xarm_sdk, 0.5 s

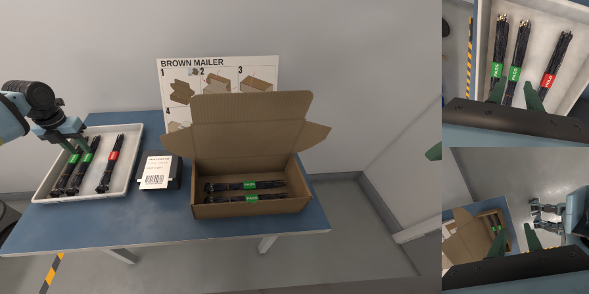R 284 -259 373, 0 0 -100, -100 0 0, 36. L 620 441 66, 1 0 -100, 4 -100 0, 37. Base. Camera 193 -5 526, 66 -4 -75, -7 -100 0
right.set_servo_cartesian([283.8, -259.3, 373.3, 179.8, -0.1, -90.0])
right.set_gripper_position(278)
left.set_servo_cartesian([620.3, 440.7, 66.1, 179.8, -0.4, 2.1])
left.set_gripper_position(290)
base.move(0.0, 0.0, 0.0)

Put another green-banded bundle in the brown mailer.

right.set_servo_cartesian([284.0, -259.3, 373.4, 179.8, -0.1, -90.0])
left.set_servo_cartesian([620.3, 440.5, 22.4, 179.8, -0.5, 2.1])
base.move(-0.2, 0.1, 0.0)
